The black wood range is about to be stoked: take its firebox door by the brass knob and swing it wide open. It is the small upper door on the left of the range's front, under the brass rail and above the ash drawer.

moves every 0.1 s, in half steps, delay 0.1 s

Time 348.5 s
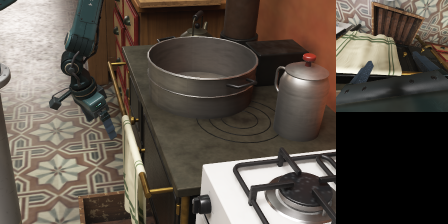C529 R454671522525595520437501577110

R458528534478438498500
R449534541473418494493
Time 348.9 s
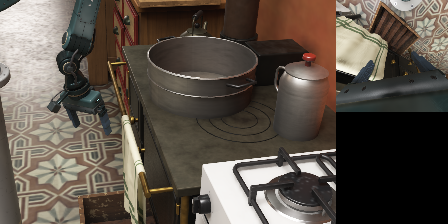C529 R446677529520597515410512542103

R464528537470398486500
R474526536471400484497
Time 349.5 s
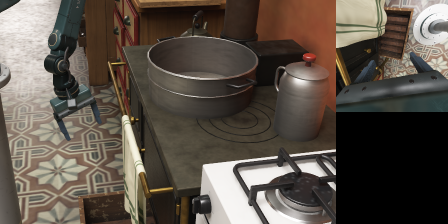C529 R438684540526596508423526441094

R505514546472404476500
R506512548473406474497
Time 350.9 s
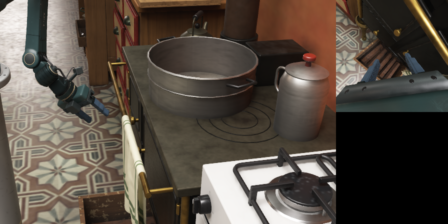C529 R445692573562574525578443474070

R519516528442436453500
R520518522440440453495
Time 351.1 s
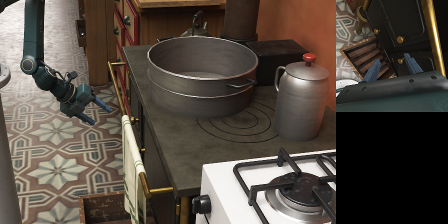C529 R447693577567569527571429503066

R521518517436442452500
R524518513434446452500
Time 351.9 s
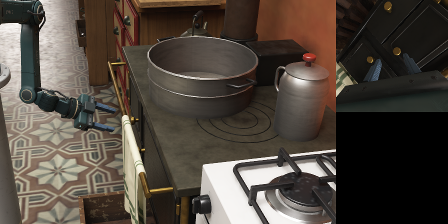C529 R457700582587542527494455589061

R517498518459484471500
R512498513473490480500
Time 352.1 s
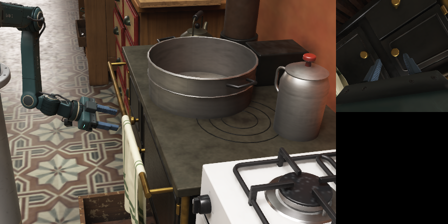C529 R459700583590536526483473595061

R506498509486494489500
hold
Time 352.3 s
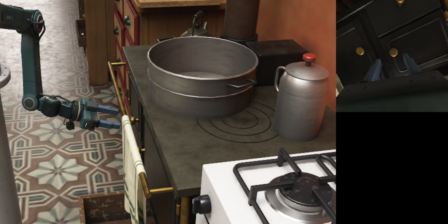C529 R460700585591532526479481596061

hold
R502500500
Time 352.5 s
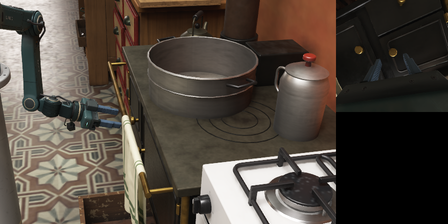C529 R460700585591532526478483596061

R505502503
R513504507500500500497
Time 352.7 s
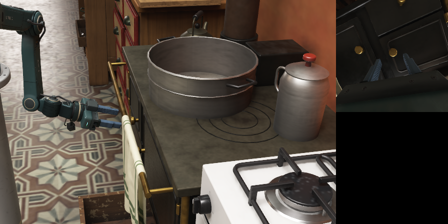C529 R460700585591532526478483596061

R527510510
R538516514
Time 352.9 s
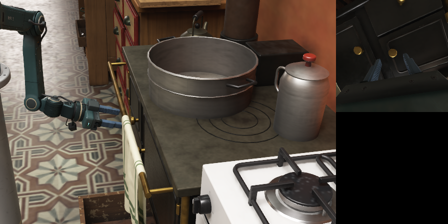C529 R462700586591532526478483596061

R548518516
R547518518502498500490
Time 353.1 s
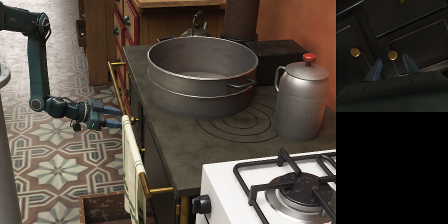C529 R466702587591532526478483596058

R540514514
R531512510
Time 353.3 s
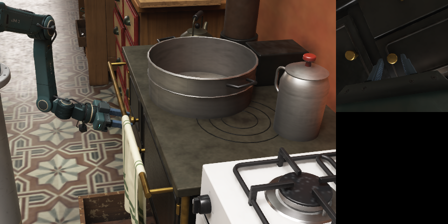C529 R470703589591531527478482596048

R521508506
R513506505
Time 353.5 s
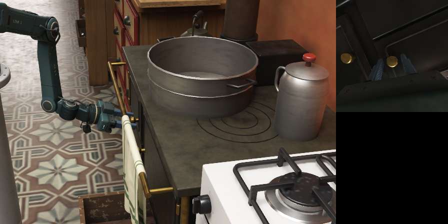C529 R473705590591531527477482596048

R508502502
R502500500500500502497
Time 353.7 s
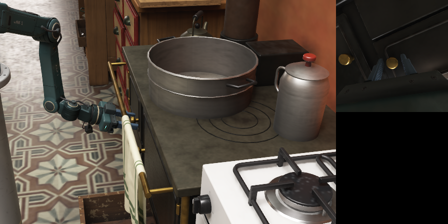C529 R474705590591532527477482596048

R500500500
hold
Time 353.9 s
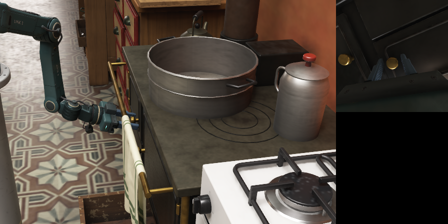C529 R474705590591532527477482596046

R500500500500500500460
R500500500500500500460
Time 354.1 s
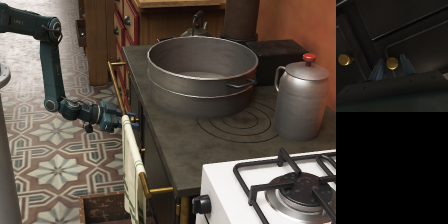C529 R474705590591532527477482596035

R500500500500500500471
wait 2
R496500499500502500500
R490500498499504504500
R480500496498510508500
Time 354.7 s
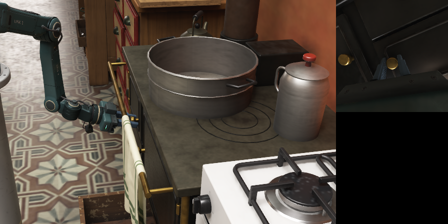C529 R474705590591532527478482596029

R466502495497516514500
R452502496496522518500
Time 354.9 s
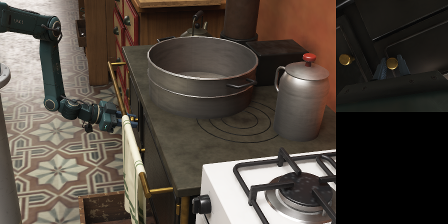C529 R474705590590534526479482596029

R445502497498524522500
R441502500499526524500
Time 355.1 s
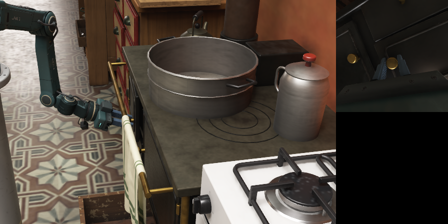C529 R469705589590539518488482598029

R436502503501528527500
R433502509502530529500
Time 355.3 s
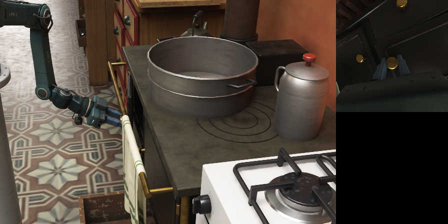C529 R464705589588546510497482598029

R432502511503530527500
R433502517505530527500
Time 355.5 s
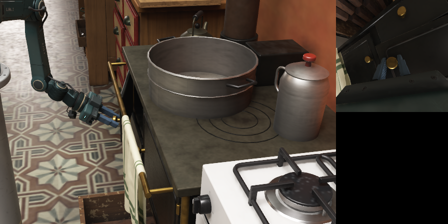C529 R457706590584554502509482598029

R435502519507530526500
R436500526509532526500
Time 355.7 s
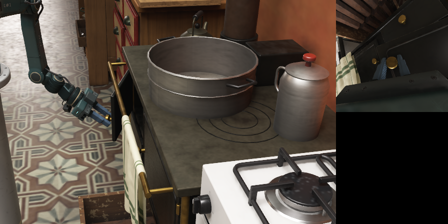C529 R451706591579561494521483596029

R437500528509532524500
R438500532512532523500
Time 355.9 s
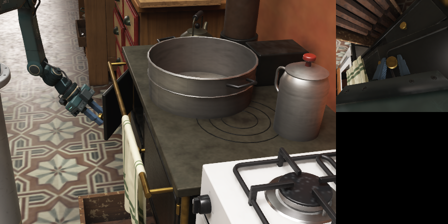C529 R444706594572568487532483593029

R439500537512532523500
R441500541514532521500
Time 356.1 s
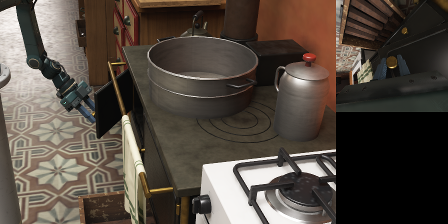C529 R438706596565574482544483588029

R444500544514532519500
R447500548516532520500
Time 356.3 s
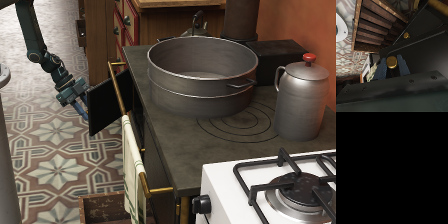C529 R433706600557579478555483582029

R448500553517534518500
R454500556517534518500
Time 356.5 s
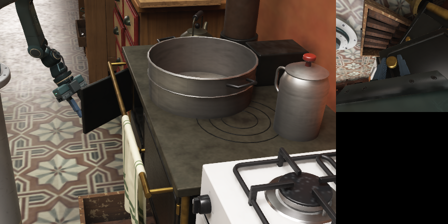C529 R428706605550583476564483575029

R457500559517534516500
R461500561520534514500
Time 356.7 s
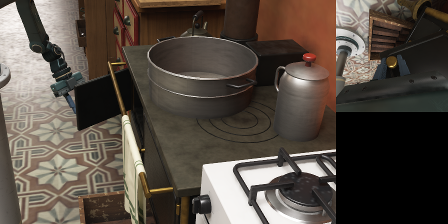C529 R423706610542587476574483566029

R464500566520534512500
R467500569520534510500
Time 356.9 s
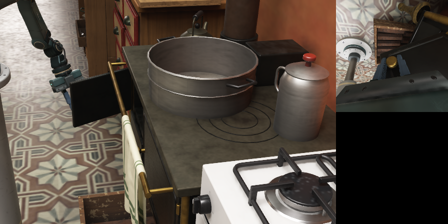C529 R419706616535591476581483556029

R473500570521534508500
R477500573523534507500
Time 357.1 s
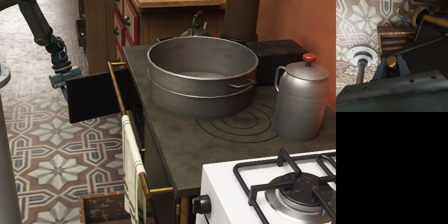C529 R416706622529593478588483545029

R483500572521534506500
R487500565520530504500
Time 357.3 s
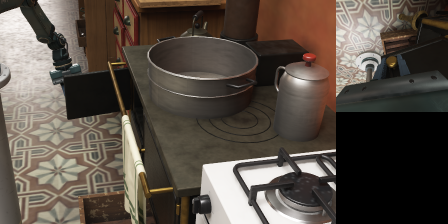C529 R414706629524595481593483533029

R491500553516524503500
R494500538512516500500
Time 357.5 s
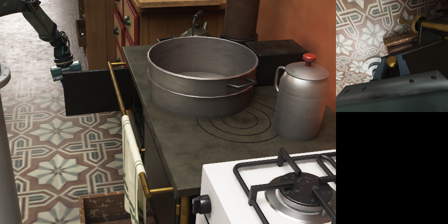C529 R413706635520597484596483521029

R497500526508510500500
hold
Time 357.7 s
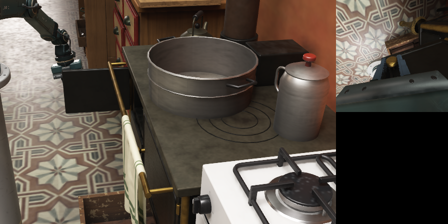C529 R412706639519597487598483514029

R498500508
hold
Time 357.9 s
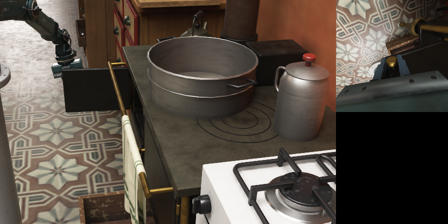C529 R412706640518597487598483512029

hold
hold
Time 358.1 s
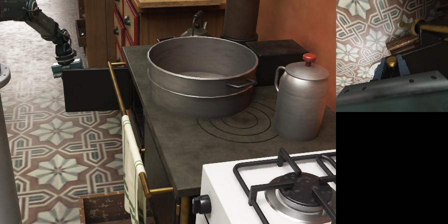C529 R412706640518597487598483512029

R500498500500500500500
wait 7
R500500500500500500527
hold
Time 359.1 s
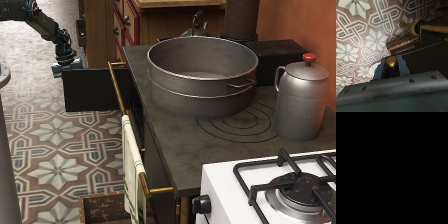C529 R412706640518597487598483512029

hold
hold
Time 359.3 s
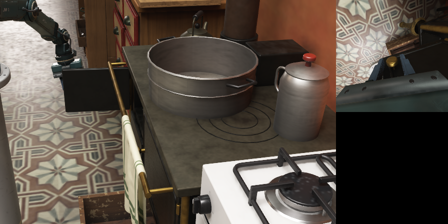C529 R412706640518597487598483512054

R500498500
R500490502
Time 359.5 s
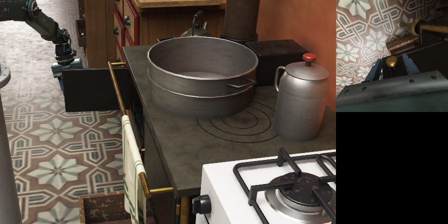C529 R412706640518597487598483512056

R497476505502498498504
R492450509504498499500
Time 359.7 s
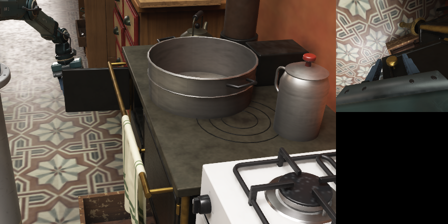C529 R412705641518597487598483512060

R490426510508498502503
R494418511514498503500
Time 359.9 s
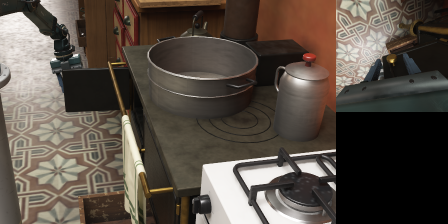C529 R411700641519598489598482512063

R498420510520496504500
R498420510525496505500
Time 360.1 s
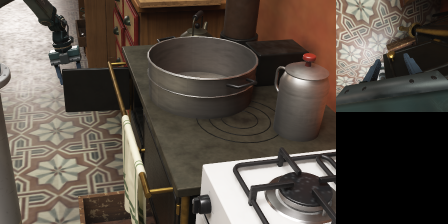C529 R410692643518598495598483512063

R498412512531494506500
R500402512536494505505
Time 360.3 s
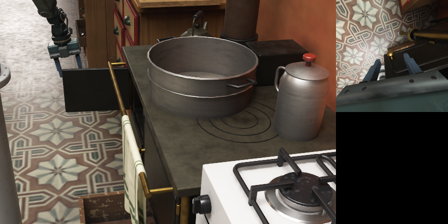C529 R410684644516599504598483512063

R502400511540494506500
R502402509540494506500
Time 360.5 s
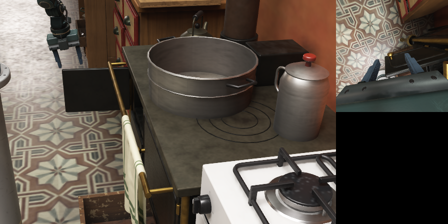C529 R410675645514598517598483512068

R504410509535494507500
R504424509529494506500
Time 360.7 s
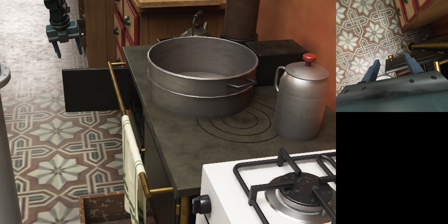C529 R410665646512595530598484512068

R503444507522496504500
R502466502514498501500
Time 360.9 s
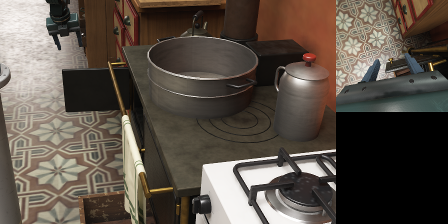C529 R411658647509592539598485513068

R500484502
R500496500502500500500
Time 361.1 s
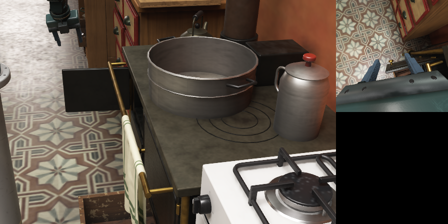C529 R411655647509590543598485512068

hold
hold
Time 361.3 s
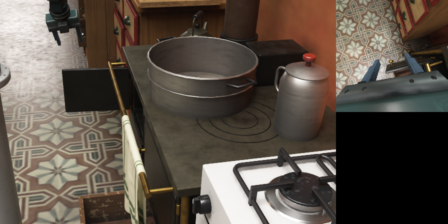C529 R411655647509590543598485512068

hold
hold
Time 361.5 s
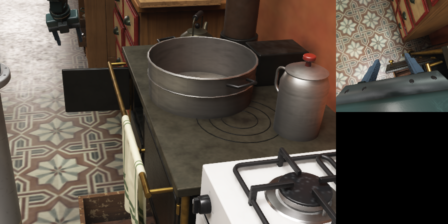C529 R411655647508590543598485512068

hold
hold
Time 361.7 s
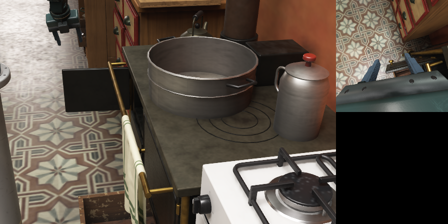C529 R411655647508590543598485512068

hold
hold
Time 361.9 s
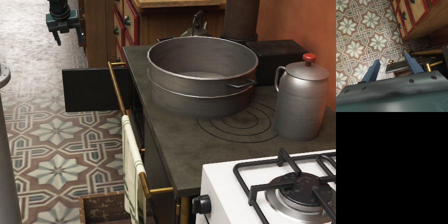C529 R411655647508590543598485512068

hold
hold
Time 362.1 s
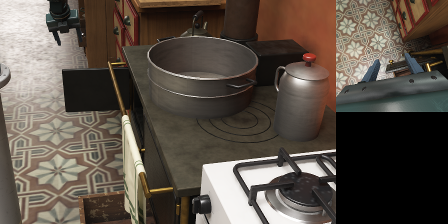C529 R411655647509590543598485512068

done
